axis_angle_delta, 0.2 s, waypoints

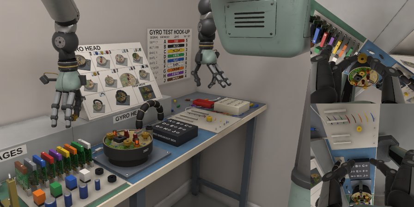R 380 -322 202, 0 0 -100, -100 3 0, 36, tips 0 -28 144, 23 101 130, 0 26 147, -23 101 131. L 575 199 159, 0 -2 -100, 47 -88 2, 19, tips 0 20 145, 23 -78 145, 0 -17 146, -23 -78 145. Base. Camera -135 651 427, 60 -75 -28, -78 -63 0

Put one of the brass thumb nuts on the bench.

right position: 0.0 0.0 0.0; gripper: 3.6; thumb: 0.0 0.0 0.0; index: 0.0 0.2 -0.2; middle: 0.0 0.0 0.0; ring: 0.0 0.2 -0.2
left position: 2.9 4.0 0.0; rotation: 0.02 0.02 1.00 22.0; gripper: 0.4; thumb: 0.0 -0.9 -0.3; index: 0.0 0.1 0.0; middle: 0.0 1.3 -0.5; ring: 0.0 0.0 0.0
base: 0.0 0.0 0.0
